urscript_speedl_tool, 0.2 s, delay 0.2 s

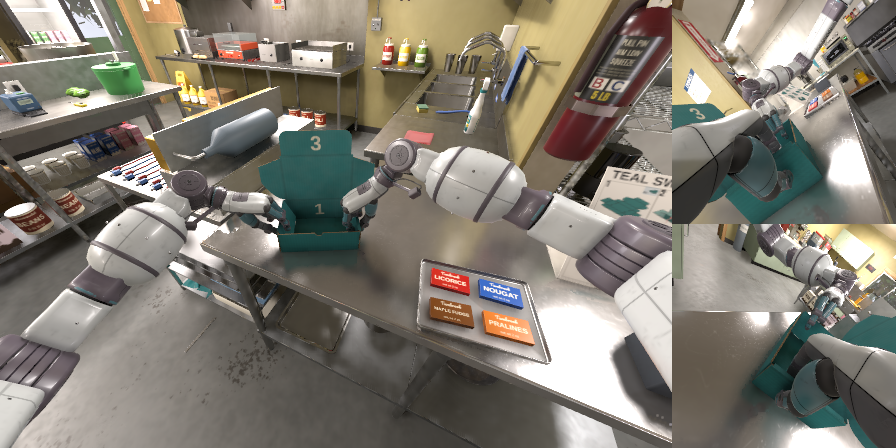R 68 505 551, 3 100 10, -99 4 -12, 0, tips 22 50 153, 24 74 153, 9 57 76. L -170 493 529, 50 86 9, -86 50 2, 2, tips 22 -45 151, 23 -81 155, 8 -55 84. Base. Head 0 42. Camera 551, 0 67 75, 100 0 0

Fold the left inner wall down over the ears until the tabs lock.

speedl(in_tool([0.000, 0.000, 0.000, 0.00, 0.00, 0.00]), a=5) # right
rq_move(255) # right
set_thumb([0.000, 0.000, 0.000]) # right
set_index([0.000, 0.000, 0.000]) # right
set_middle([0.000, 0.000, 0.000]) # right
speedl(in_tool([0.002, 0.008, 0.015, 0.00, 0.00, 0.00]), a=5) # left
rq_move(255) # left
set_thumb([0.002, -0.008, -0.002]) # left
set_index([0.002, 0.008, -0.003]) # left
set_middle([0.000, -0.001, -0.007]) # left
set_base([0.000, 0.000, 0.00])
set_head([0.00, 0.00])
